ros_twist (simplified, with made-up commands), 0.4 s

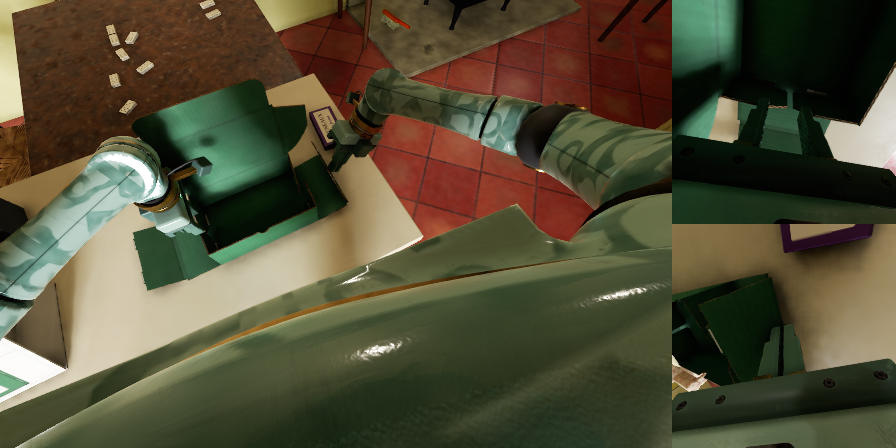R 470 -170 39, -2 51 -86, 7 -85 -51, 2. L 430 164 78, 5 -1 -100, -100 -5 -5, 35. Base. Camera 97 -23 628, 36 -14 -92, -38 -93 0

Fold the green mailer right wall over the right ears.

right_twist: {linear: {x: -0.006, y: 0.034, z: 0.069}, angular: {x: -0.01, y: -0.27, z: -0.17}}
right_gripper: {position: 0.015}
left_twist: {linear: {x: 0.000, y: 0.000, z: 0.000}, angular: {x: 0.00, y: 0.00, z: 0.00}}
left_gripper: {position: 0.036}
cmd_vel: {linear: {x: 0.000, y: 0.000}, angular: {z: 0.000}}
